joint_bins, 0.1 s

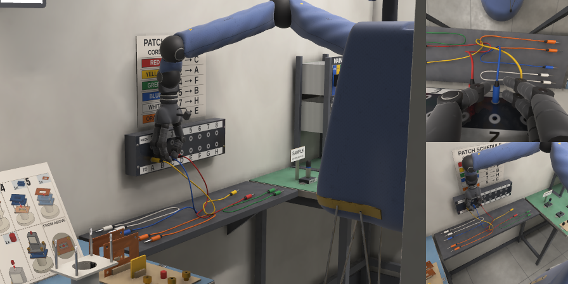R joints 111 17 -116 92 -70 19 74, 814 -17 1029, 0 0 -100, 0 100 0, 23, tips 0 -24 177, 15 21 178, -15 21 178. Torso joints 724. Base. Camera -635 1636 1481, 60 -78 -18, -79 -61 0

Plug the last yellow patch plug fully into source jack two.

130 132 130 137 128 124 134 35 128 128 128 128 128 128 128 128 128 128 128 128 128
